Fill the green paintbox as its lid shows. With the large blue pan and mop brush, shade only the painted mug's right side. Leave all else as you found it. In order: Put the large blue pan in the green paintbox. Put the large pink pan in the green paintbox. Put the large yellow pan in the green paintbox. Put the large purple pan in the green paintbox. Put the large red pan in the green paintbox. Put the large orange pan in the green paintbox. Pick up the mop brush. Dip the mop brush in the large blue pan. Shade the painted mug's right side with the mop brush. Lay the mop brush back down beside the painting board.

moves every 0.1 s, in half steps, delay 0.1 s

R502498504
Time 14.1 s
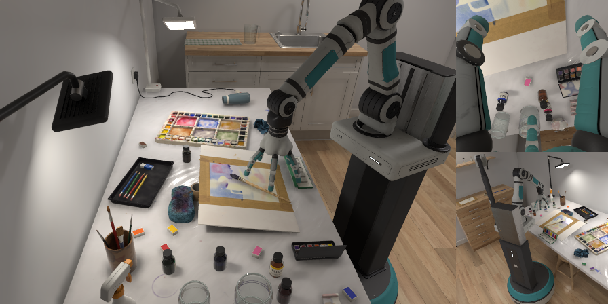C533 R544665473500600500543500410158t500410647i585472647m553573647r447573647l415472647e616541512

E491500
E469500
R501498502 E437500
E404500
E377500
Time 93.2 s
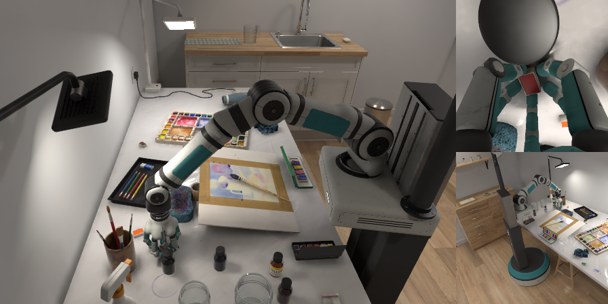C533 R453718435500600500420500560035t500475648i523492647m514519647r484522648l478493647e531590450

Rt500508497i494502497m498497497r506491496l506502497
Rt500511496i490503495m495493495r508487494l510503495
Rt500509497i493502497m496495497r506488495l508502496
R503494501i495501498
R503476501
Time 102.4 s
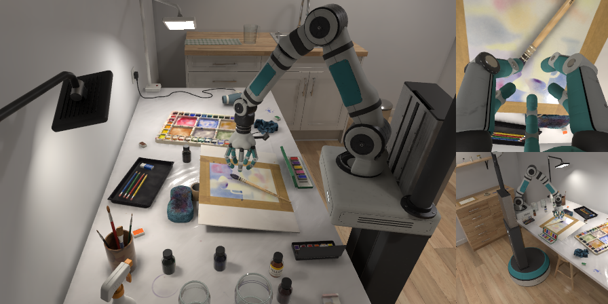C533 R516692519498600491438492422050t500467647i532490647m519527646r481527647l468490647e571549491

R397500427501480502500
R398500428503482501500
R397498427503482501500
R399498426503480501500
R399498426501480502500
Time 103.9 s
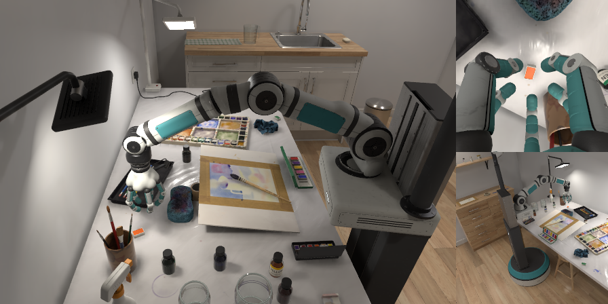C533 R434692459502600500486500401050t500467647i532490647m519527646r481527647l468490647e529592463

R470546480501494502500
R486550492
R499538498
R504516503
R504502503
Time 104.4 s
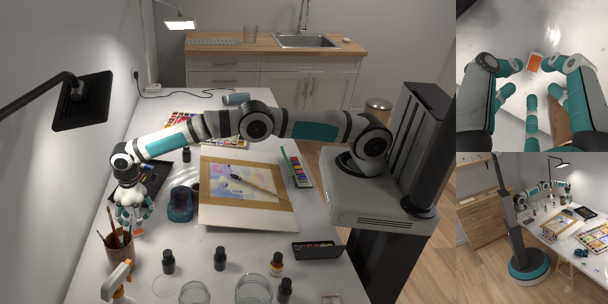C533 R427703454501600500491500400050t500467647i532490647m519527646r481527647l468490647e524610460

hold
hold
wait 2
R505496504
hold
hold
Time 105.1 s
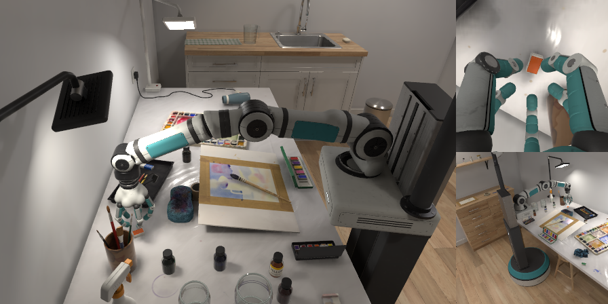C533 R427704454500600500491500400050t500467647i532490647m519527646r481527647l468490647e524609460

hold
R503520501
R503542501
R503548501
R500538500
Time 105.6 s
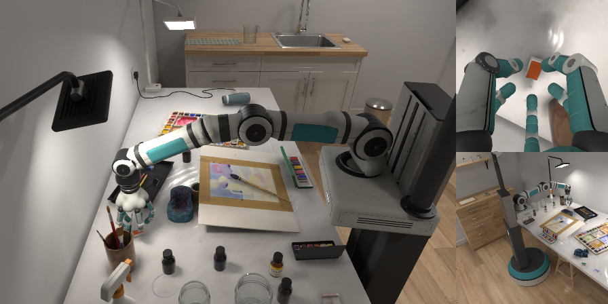C533 R427710454500600500491500400050t500467647i532490647m519527646r481527647l468490647e524613460

R501530502
R503526501
R503520501
R503514501
hold
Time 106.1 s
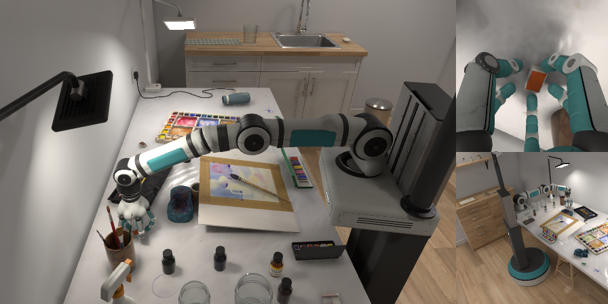C533 R427718454500600500491500400050t500467647i532490647m519527646r481527647l468490647e523621460

R504500503
hold
hold
R503498501t500503500i498501500m500499500r501498500l502501500
Rt500506500i495502500m498496500r504495500l505502500
Rt500509500i492503500m496493500r506493500l508503500
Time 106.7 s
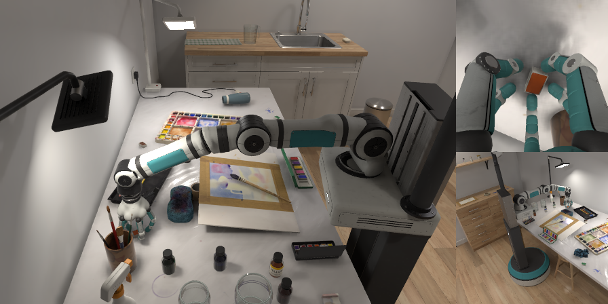C533 R427719454500600500491500400049t500468647i531490647m519527646r481526647l469490647e523622460

Rt500511500i490503500m494491501r507491500l510503500
Rt500506500i495502500m494491500r504495500l505502500
Rt500505500i500500499m497496500r500499499l506502500
Rt500502499i496502498r503496498l502500499
Rt500505498i491504496m496496497r507492496l506502497
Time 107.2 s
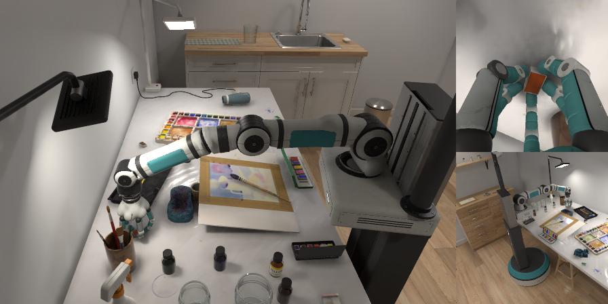C533 R427719454500600500491500400030t500479647i526491648m514518647r484521648l478493647e523622460

R503494501t500507496i486505494m494492494r510489494l509503495
R503478501t500508496i484506493m492490494r511487493l510503495
R504456503m493491494r511488492
R504430503t500504498i489505495m496494497r509491495l503502498
R505408502
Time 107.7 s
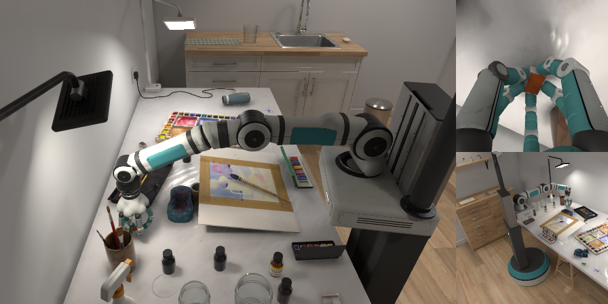C533 R427712454500600500491500400026t500482646i524491647m512517646r484519647l483493645e523617460

R522402502500504500500
R540408503500510500500r510491494
R560438505500518500500
R577474507499524498500t500505498i487506494m495492496r511490493l504503498
R586494507499524498500t500504499i489506496m496494497r510492495l502503499
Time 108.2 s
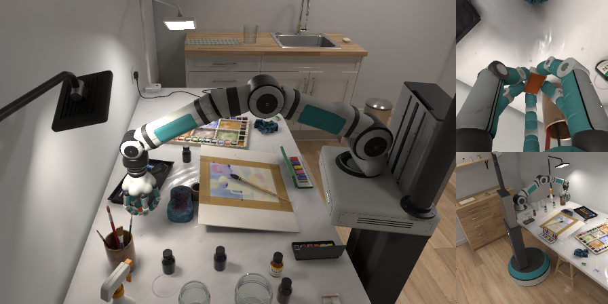C533 R437692455499600500481500402026t500482646i524491647m512517646r484519647l483494644e529591460

R598496507500528500500t500504498i488506495m496493496r511491494l503503498
R610494508500532500500t500505497i486507493m495492495r511489493l505504497
R602494507499530498500i487506494m496493496r510490494l504503498
R586496507499526498500i486507493m495492495r511489493
R566498507501520497500t500506497i485507493m494491495r512488492l505504497
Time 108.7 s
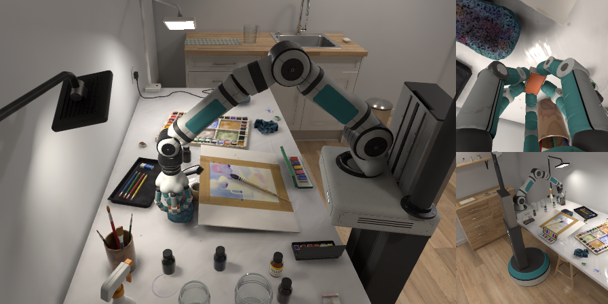C533 R465691457499600500453499412026t500482645i524491647m513517646r484519647l483494644e545565462

R551496506501514497500t500505498i487507494m495492496r511490493l503503498
R530498504499508498500t500504498i488506494m496493496r510491494l502503499
Rt500503499i489506495m496494497
R503498501l501503499
hold
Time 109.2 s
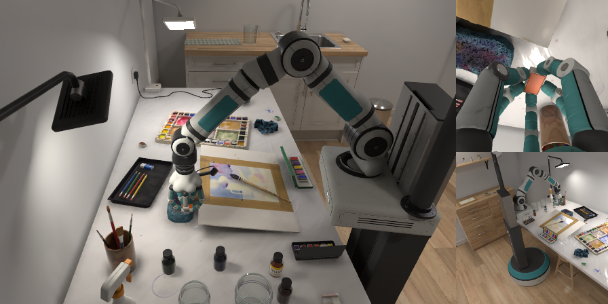C533 R471691457500600500447500415027t500482646i524491647m513517646r484519647l482494645e548561462

hold
B498497500
B495491500
B492483500
B489476500
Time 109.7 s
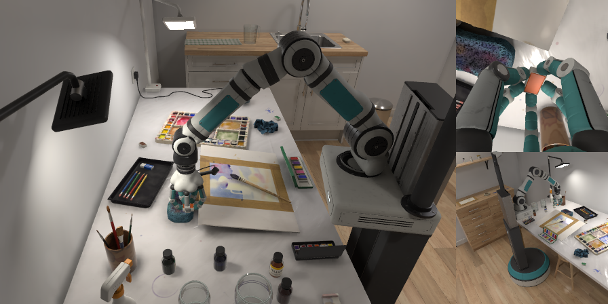C533 R473691459500600500447500415027t500482646i524491647m513517646r484519647l482494645e550561463

B485469499
B482463499
B480458500
Ri488507494l501502499 B477454500
B475449499
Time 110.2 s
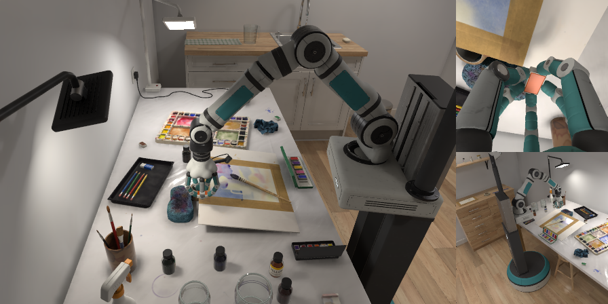C533 R485691478500600500447500415027t500482646i524491647m513517646r484519647l482494645e560561480

B473445499
B472442499
B471441499
B471440499
B471439500
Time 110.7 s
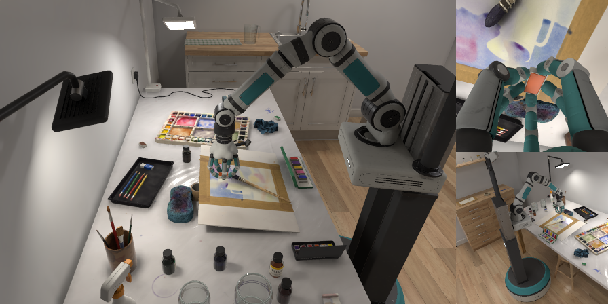C533 R504691507500600500447500415027t500482646i524491647m513517646r484519647l482494645e579561508

B471440500
B471442499
B473445499
B475448499
Rr511491494l500502500 B477452499
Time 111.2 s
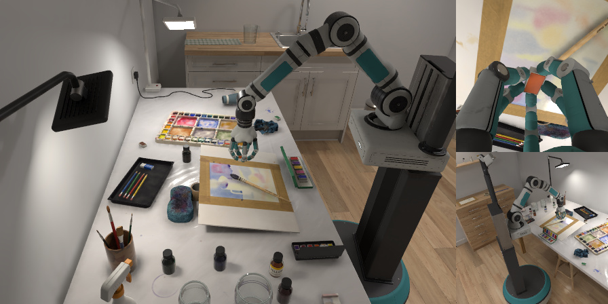C533 R525691540500600500447500415027t500482646i524491647m513517646r484519647l482494645e602561543

B479456500
B481462500
B484468500
B487474499
B491481500
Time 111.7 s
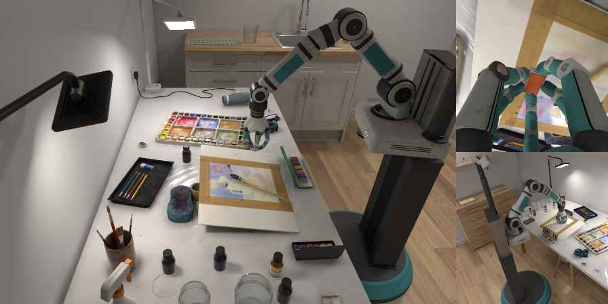C533 R537691557500600500447500415027t500482646i524491647m513517646r484519647l482494645e613561559

B495488500
hold
hold
hold
hold
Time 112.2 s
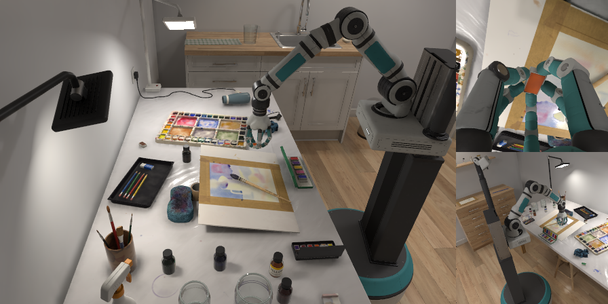C533 R539691561500600500447500416027t500482646i524491647m513517646r484519647l482494645e616561565

hold
hold
hold
hold
R527498487501500502500
R555498471502500503500
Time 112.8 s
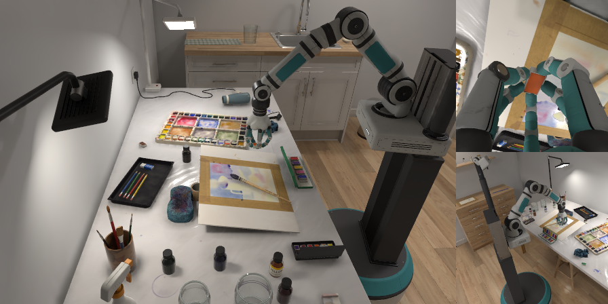C533 R540691560500600500446500416027t500482646i524491647m513517646r484519647l482494645e617560564

R581498456504500507500
R599500448505500509500
R610500442504498507500
R613500440506498506500
R612502438506500506500
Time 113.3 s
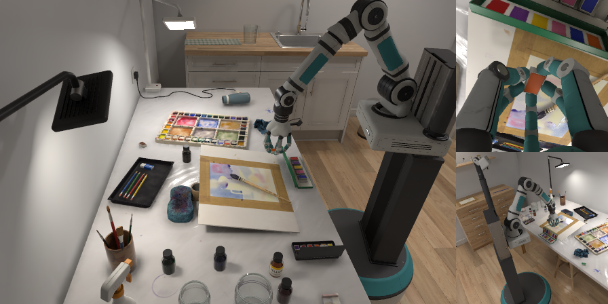C533 R561691549494600503447500415027t500482646i524491647m513517646r484519647l482494645e630551559

R610502439504500507500
R610502442504500507500t500504498i487508493m496493496r512490493l502503499
R602508444504500507500t500505497i485508492m495492496r513489492l503503498
R570530460503500505500t500506497i484509492m495491495r514488491l505503498
R534550478l504503498
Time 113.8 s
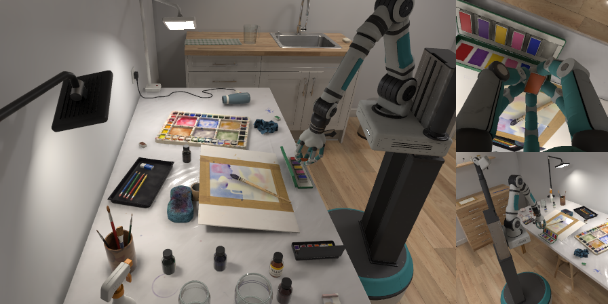C533 R591693532486599509447500415026t500482646i524491647m513517646r485519647l482494645e646543551

R507556492500500500500t500504498i486508493m496492496r512489492l502502499
R496546498t500502499i488507494m497494497r511491494l500502500
R498524501t500503498i487508493m496493496r512490493l501502499
R499506503t500504498i486508493m495493496r512489493l502502499
R501498502
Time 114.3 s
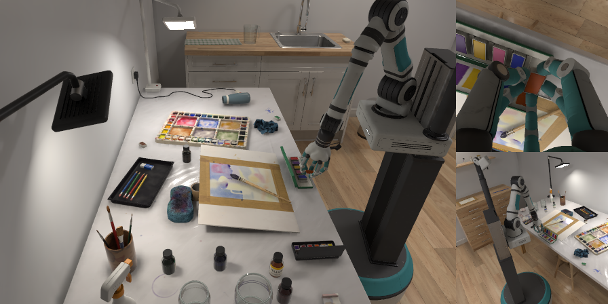C533 R594705529485598510447501415027t500482646i524491647m513517646r485519647l482494645e638549543

hold
Rr512489492
hold
R501498502
R499498503
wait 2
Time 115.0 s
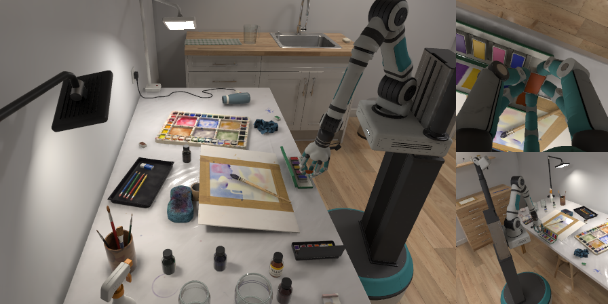C533 R594704529485598509448500415026t500482646i524491647m513517646r485519647l482494645e638549544

hold
R496512500
R491524500
R488528500
R491528500
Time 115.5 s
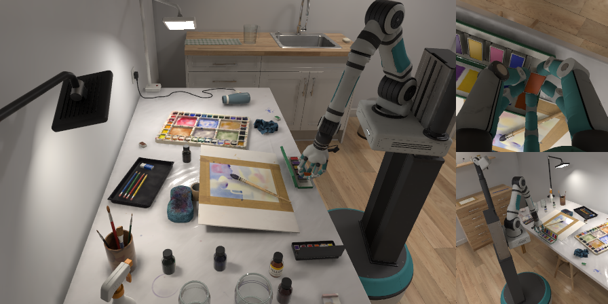C533 R592709529485598509448500415026t500482646i524491647m513517646r485519647l482494645e633552542

R496524500
R498520501
R500516500
R501512502
R501508502
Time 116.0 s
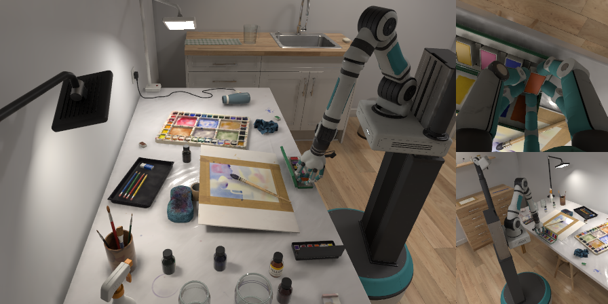C533 R591715529485598509448500415026t500482646i524491647m513517646r485519647l482494645e628557539

R501506502
hold
Rt500503499i489506495m497494498r510492495l501502500
Rt500501500i496502499m499498500r503497499l500501500
Rt500499500i501500500m500501500r500501500l499500500
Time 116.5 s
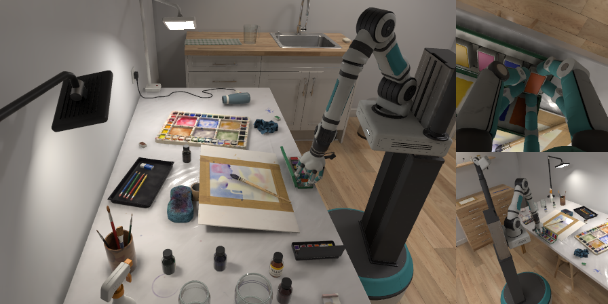C533 R591716529485598509448500415027t500482646i524491647m513517647r484520648l482494645e628557539

hold
R504500502500502500500t500499500i501500500m501500499r500500499
Rt500499500i502500500m501500499r500500499l499499500
Rt500496500i504499500m502502499r499502499l497499500
Rt500490500i508498500m505506500r497505499l493498500
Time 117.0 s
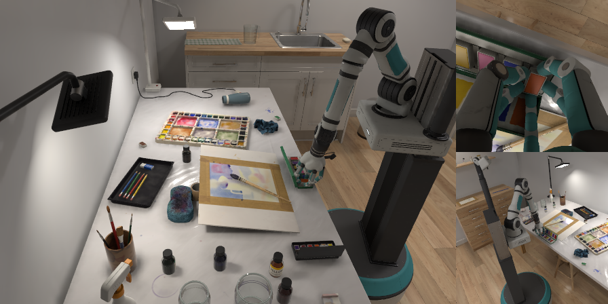C533 R591716529486599510447500415031t500480646i525491647m514519646r483521648l481494645e628557539

Rt500486500i510497500m505507500r497507499l491497501
Rt500485501i510498500r498504499
Rt500485502i509498500r499503500l495498501
Rt500486504i506499501m500501501r499503501
R499502503t500488504
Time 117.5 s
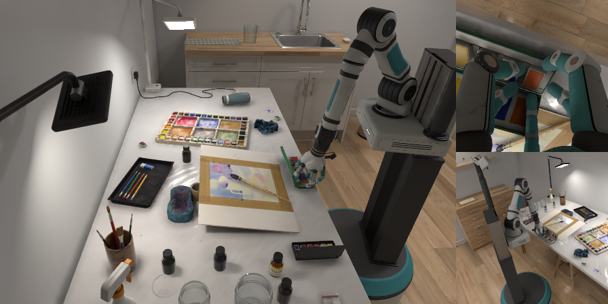C533 R591715529485598510447500415046t500470644i535489646m519525646r481525646l472491646e628557539

hold
Rt500494503i501500501
Rt500495503l499500500
Rt500496503i500500501
Rt500497503i499500501r499501500
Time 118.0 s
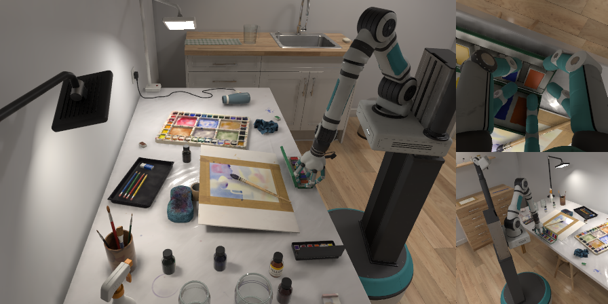C533 R591715529486598510447501415050t500465646i536489646m518526647r481527647l471490646e628557539

Rt500498503
Ri498500501
Rt500498502i498500500r500499500
Rt500498502r501498500
Rt500499502i498500499
hold
Rt500499501i497501500
Ri497501500
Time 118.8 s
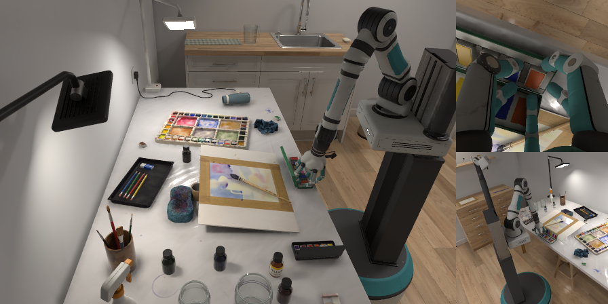C533 R591715529486598511447502415048t500467648i532489647m518526647r481526647l470490646e628557539

Rt500499500
R497504499i500500499m501501500r500501500l499500500
R500486500t500496500i503499500m502503500r498503500l496499500
R504462500t500496500
R510444501t500498499
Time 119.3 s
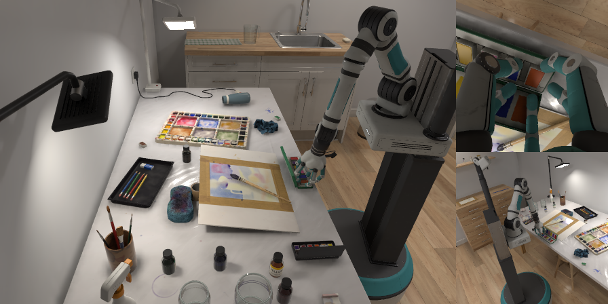C533 R591713529486598510447501415052t500465648i531490646m519527647r481527647l468490646e629556539

R513438502t500501499
R513442502
R510454501
R505474501
hold
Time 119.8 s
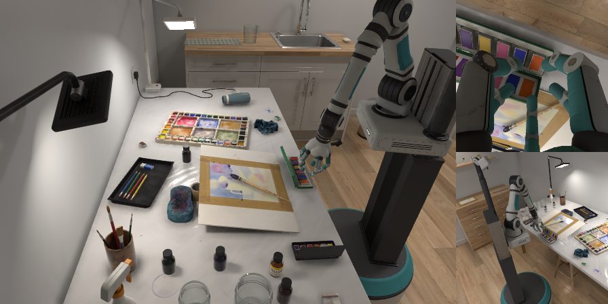C533 R594699529485598509447500415054t500465647i533489647m520528647r480528647l466489646e642546546

R501498502
hold
Ri501500500
Rt500492502i512496503m505506502r495506502l488496504
Rt500475505i537488504m515521505r485521505l467489504
Rt500456503i560481494m524533503r477531503l440480495
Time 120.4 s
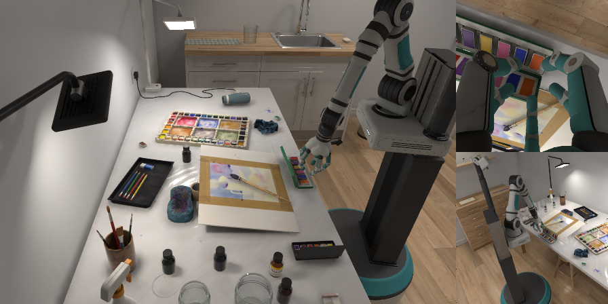C533 R594698529486598510447500415056t500464647i535488647m521529647r479529647l464489647e643546546

Rt500455498i565479482m525534498r473537498l435479482
Rt500471496i547485479m520527495r480527495l452484479
Rt500484495
Rl490497491
Ri504499496l496499496
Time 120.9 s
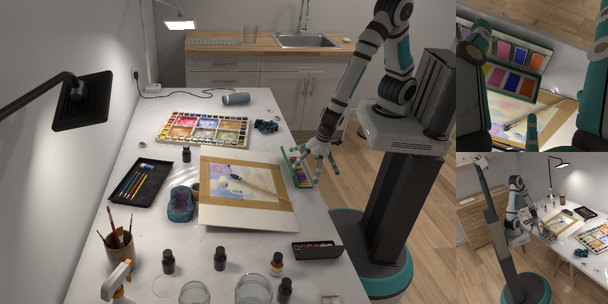C533 R594698529486598510447500415158t500412648i609465633m551571648r449570648l391464633e642546546

Rt500499500l496499496
R500498500t500507501m499499500r501499500l497499497
R496488498t500511501m497496500r503496500
R492478498497498499500t500512500m495493500r505493500
R489474497t500509499m494492499r506492499
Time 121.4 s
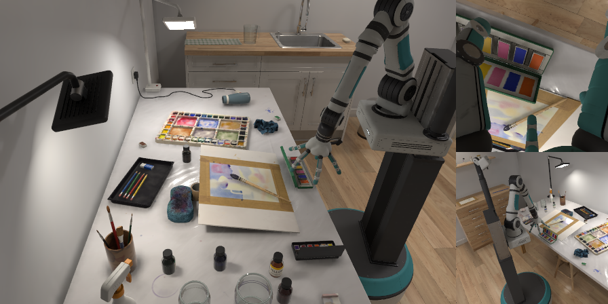C533 R593698529486598510447500415157t500415647i613464629m552571647r449571647l390464632e643545546

R486474496t500507499m494492499r506492499
R477482492500498500500t500506500m494492500r506492500
R468488488t500505500m494492500r506492500
R459494484498498501500t500505500m494491500r507491500
R453498483496496500500t500506500m494491500r507490500
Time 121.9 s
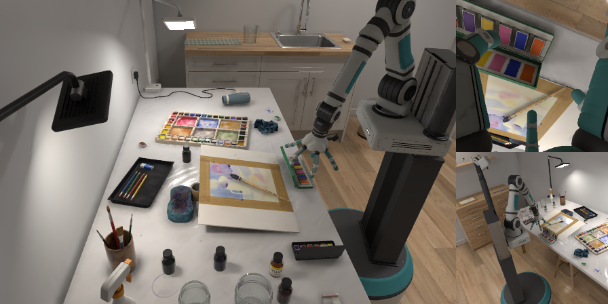C533 R586692526486599508448500414126t500428647i613464629m541557647r459557647l390464632e643545548

R453498483t500507500m494491500r507490500
R453498483498496501500t500507500m493491500r507490500
R452498481498496501500t500508500m493491500r507490500
R452498481496496500500t500508500m493491500r507490500
R452498481t500508500m493491500r507490498
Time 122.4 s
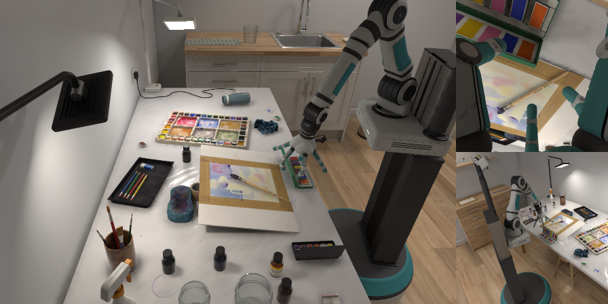C533 R573692520486599505452497413096t500439647i613464629m532544647r469542646l390464632e636550545

R453498483498498501500t500508500m493490496r507490494
R455498482498496501500t500509500m493490492r507491491
R456498484496496500500t500510500m493491489r506492489
R458498483t500511497m494492489r506492491
R458498483498496501500t500511493m494492493r506492495
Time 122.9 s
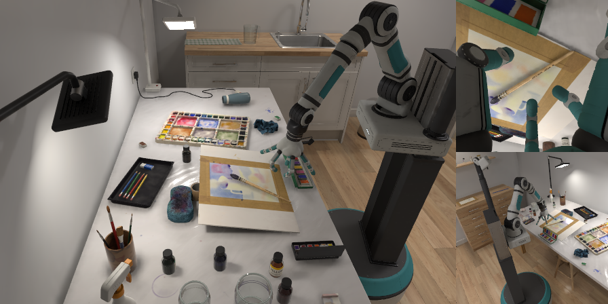C533 R561692515486599502454496411066t500451647i613464629m522530640r479529638l390464632e630554544

R464502486498496501500t500511490m494492497r503497498
R471506489t500511489m498497499r502497500
R474510492498498501500t500511492m498497499r502497499
R480512493t500510496m499498500r502497500
R484514496498500501500t500503501m499499500r501499500
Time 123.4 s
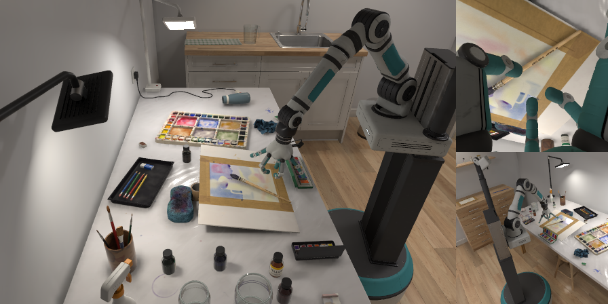C533 R551695511486599501456494410039t500470633i613464629m516522633r485521633l390464632e623560541

R488512495498500501500t500497502i498501502m498497499r502498499l499500499
R495514499t500496499i500499500m499499500r500499500l497499497
R498516501t500501498i500499500
R501518502t500506498i501500499
R503516501t500505498i499501501m499499499r501499499l498499498
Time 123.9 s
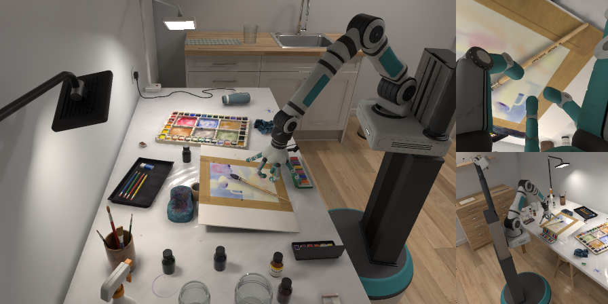C533 R548699510486599500456494410036t500470633i613463629m514520633r486520632l390464632e621563540

R503508501t500501500i500501500m501500500r501500500l497499497
Rt500501500m501500500
Rt500501501m500501500r500501500
hold
R501502502l497499497
R499524503498500501500
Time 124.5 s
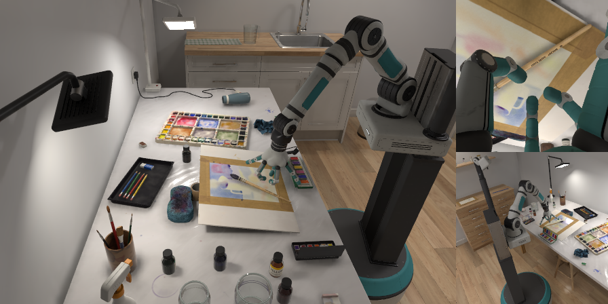C533 R548701510486599500456494410033t500476633i613464629m514520632r486520632l389464631e619564539

R495548503
R493556504498502501500
R494548501499502503500
R497536502
R498528501
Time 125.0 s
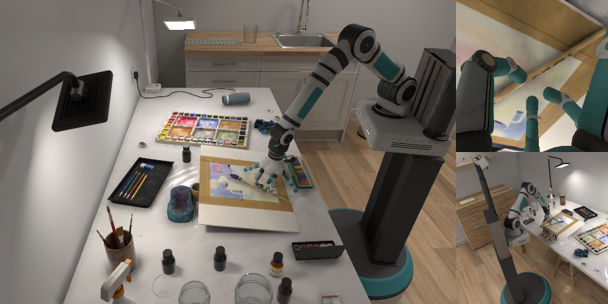C533 R546713510485599499456493411033t500476633i613464629m514520632r486520632l389464631e614571538

R498520501
R498514501
R501508502
hold
hold
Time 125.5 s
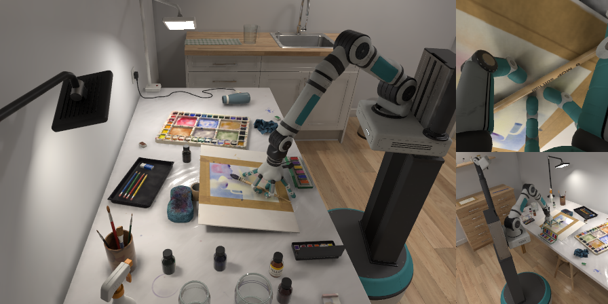C533 R545718510485599499456492411033t500476633i613464629m514520632r486520632l389464631e612575537

hold
Rt500503500m499497500r501497500l498500498
Rt500505500m498496500r502496500
hold
Rt500504500m497496500r503496500l498499498
